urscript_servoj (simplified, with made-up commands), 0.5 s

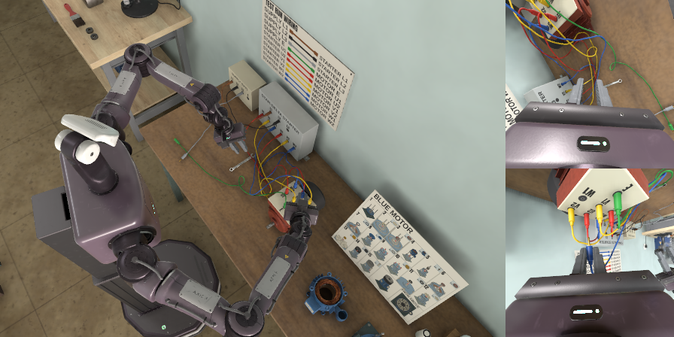R joints 87 53 -110 92 -9 14 -102, 631 -104 267, 47 74 -49, -84 54 0, 11. L joints 95 58 -95 118 -67 -8 38, 497 161 279, 33 -23 -92, -87 31 -39, 23. Torso joints 834. Base. Camera 250 -576 1520, 18 45 -87, 93 -38 0
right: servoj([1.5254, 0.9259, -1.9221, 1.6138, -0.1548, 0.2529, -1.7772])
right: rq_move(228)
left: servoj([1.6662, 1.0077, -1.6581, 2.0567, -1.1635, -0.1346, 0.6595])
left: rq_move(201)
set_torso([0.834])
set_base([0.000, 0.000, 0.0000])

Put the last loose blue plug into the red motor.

right: servoj([1.4487, 0.9219, -1.9384, 1.5605, -0.0900, 0.2800, -1.8244])
right: rq_move(255)
left: servoj([1.6660, 1.0074, -1.6582, 2.0557, -1.1630, -0.1344, 0.6588])
set_base([0.000, 0.000, -0.0002])
